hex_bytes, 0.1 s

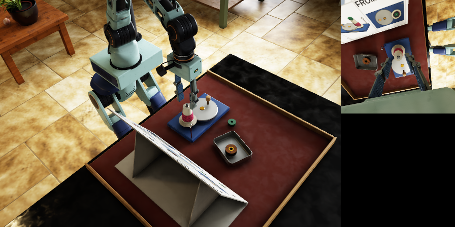R -3 770 774, 1 100 0, -71 0 70, 48. Base. Camera 1853, -6 73 68, 100 8 0

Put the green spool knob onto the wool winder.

7927947DC800800800A67800800800
